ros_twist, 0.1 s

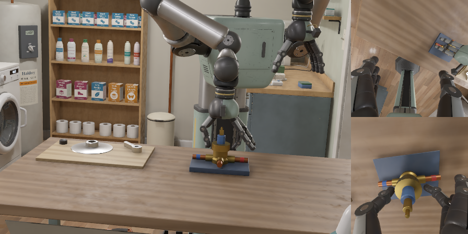R 532 -243 957, -1 0 -100, 42 91 0, 63, tips 0 -42 144, 23 95 135, 0 39 146, -23 95 136. L 517 0 1192, 0 0 -100, 0 -100 0, 126, tips 0 76 145, 23 -74 147, 0 -74 147, -23 -74 147. Base. Camera 1984 -813 1393, -94 27 -22, 27 96 4

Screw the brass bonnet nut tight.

right_twist: {linear: {x: 0.000, y: 0.001, z: -0.008}, angular: {x: 0.01, y: 0.01, z: 2.11}}
right_gripper: {position: 0.063}
right_thumb: {thumb_x: 0.000, thumb_y: 0.000, thumb_z: 0.000}
right_index: {index_x: 0.000, index_y: 0.000, index_z: 0.000}
right_middle: {middle_x: 0.000, middle_y: 0.000, middle_z: 0.000}
right_ring: {ring_x: 0.000, ring_y: 0.014, ring_z: -0.010}
left_twist: {linear: {x: 0.000, y: 0.000, z: 0.000}, angular: {x: 0.00, y: 0.00, z: 0.00}}
left_gripper: {position: 0.126}
left_thumb: {thumb_x: 0.000, thumb_y: 0.000, thumb_z: 0.000}
left_index: {index_x: 0.000, index_y: 0.000, index_z: 0.000}
left_middle: {middle_x: 0.000, middle_y: 0.000, middle_z: 0.000}
left_ring: {ring_x: 0.000, ring_y: 0.000, ring_z: 0.000}
cmd_vel: {linear: {x: 0.000, y: 0.000}, angular: {z: 0.00}}
